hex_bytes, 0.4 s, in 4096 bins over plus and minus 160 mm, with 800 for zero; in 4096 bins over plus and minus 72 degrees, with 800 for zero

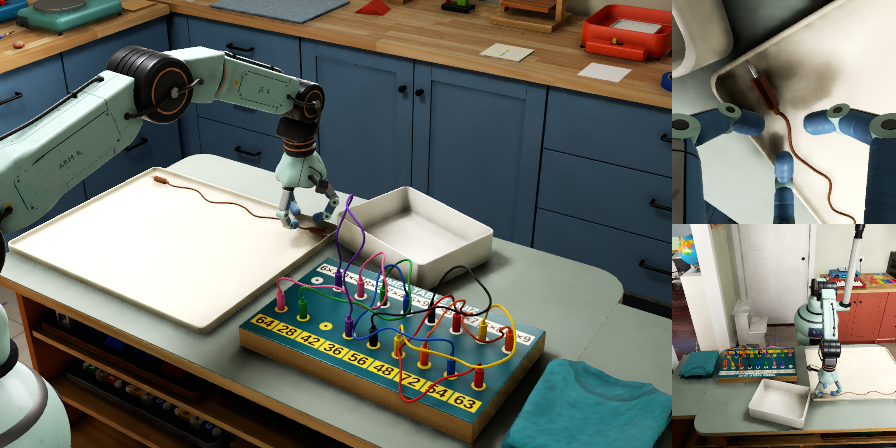R -82 846 1517, 0 100 0, -100 0 4, 38, tips 0 -27 132, 23 13 133, -23 14 133. Base. Camera 1669, -1 49 87, 100 2 0

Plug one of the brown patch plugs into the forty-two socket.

81A7E089B800800800BBF800800800800800800800800800800800800
